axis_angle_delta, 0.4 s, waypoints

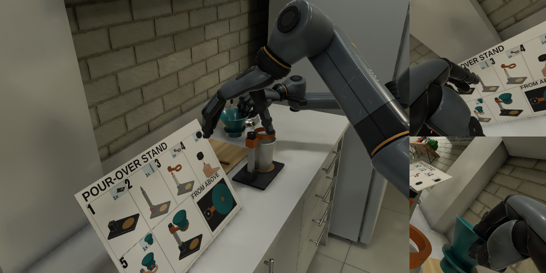R 613 -283 1002, 57 40 -71, 57 43 70, 0, tips 17 44 122, 25 59 124, 6 57 125, -14 64 120. L 575 194 1182, 0 0 -100, -100 0 0, 96, tips 17 13 122, 29 -106 123, 6 -107 125, -18 -107 121. Base. Camera 491 783 1466, 23 -86 -45, -97 -23 -5

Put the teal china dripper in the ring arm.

right position: -6.7 1.6 5.8; rotation: 0.65 -0.58 0.49 0.8; thumb: 0.4 2.9 -1.6; index: -0.2 -1.9 -0.8; middle: 0.0 -1.2 -0.6; ring: 0.0 -0.3 -0.1
left position: -0.1 0.1 0.0; rotation: 0.24 -0.82 0.52 0.1
base: 0.0 0.0 0.0
